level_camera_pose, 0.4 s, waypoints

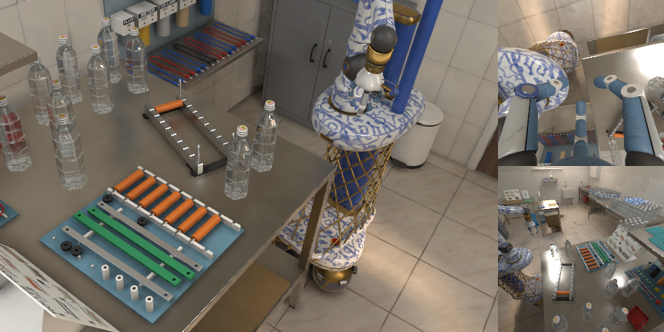R 446 924 1376, -2 100 5, -97 -1 -22, 45, tips 0 -30 147, 27 16 147, -26 15 147. Base. Camera 1200, 6 66 75, 100 -9 0
R612731594498600505403499478045t500500500i500500500m500500500 B500500500

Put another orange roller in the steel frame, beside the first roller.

B483571427
